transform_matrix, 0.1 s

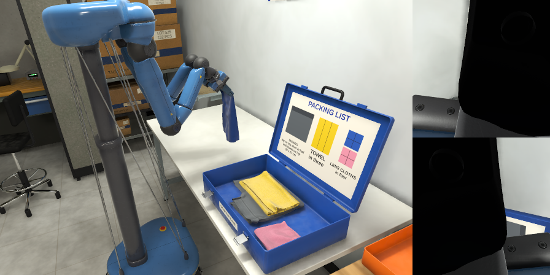R 510 -100 414, 66 3 -75, 75 3 66, 2. L 506 14 415, 67 3 -74, -74 -2 -67, 2. Base. Camera -114 -1376 850, 31 85 -43, 92 -38 -7
right matrix: -0.041 0.747 0.663 0.510 0.999 0.032 0.026 -0.100 -0.002 0.664 -0.748 0.414; gripper: 0.002
left matrix: 0.035 -0.741 0.670 0.506 -0.999 -0.024 0.025 0.014 -0.003 -0.671 -0.742 0.415; gripper: 0.002
base: 0.000 0.000 0.000

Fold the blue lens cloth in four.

right matrix: -0.041 0.747 0.664 0.509 0.999 0.030 0.027 -0.101 0.000 0.664 -0.748 0.414; gripper: 0.003
left matrix: 0.034 -0.741 0.671 0.506 -0.999 -0.022 0.027 0.013 -0.005 -0.671 -0.741 0.415; gripper: 0.003
base: -0.001 -0.011 0.000
